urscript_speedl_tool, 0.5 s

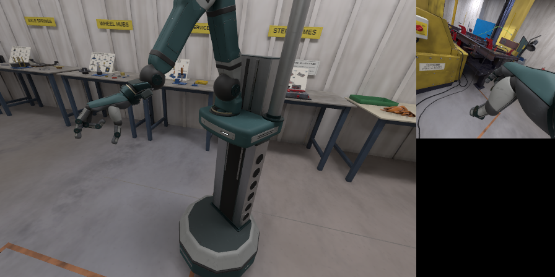R -299 244 430, -16 89 -43, -92 -29 -26, 49, tips 15 3 124, 15 90 125, 6 43 74. Base. Camera 1313, 2 48 88, 100 -5 0

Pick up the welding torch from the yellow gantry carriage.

speedl(in_tool([0.000, 0.000, 0.000, 0.00, 0.00, 0.00]), a=5)
rq_move(124)
set_thumb([0.000, 0.000, 0.000])
set_index([0.000, 0.000, 0.000])
set_middle([0.000, 0.000, 0.000])
set_base([0.183, 0.001, 0.022])
